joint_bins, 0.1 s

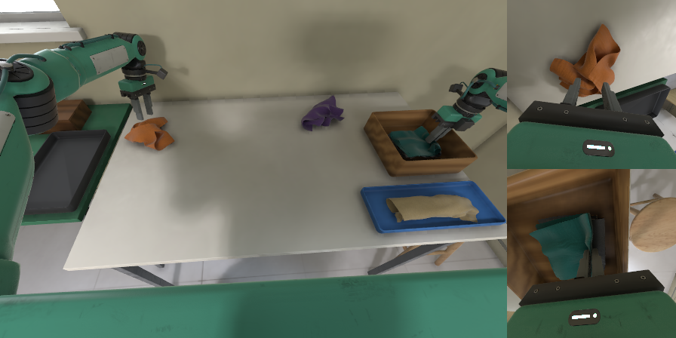R joints 95 62 -117 54 -66 75 -14, 625 -652 44, 0 14 -99, 1 -99 -14, 4. L joints 94 21 -119 35 113 -94 -99, 758 352 88, -28 9 -96, -91 31 29, 41. Torso joints 569. Head -3 53. Camera 130 -5 572, 60 -3 -80, -5 -100 0

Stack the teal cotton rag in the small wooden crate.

129 128 127 129 125 128 130 43 128 128 128 128 128 128 128 96 128 128 128
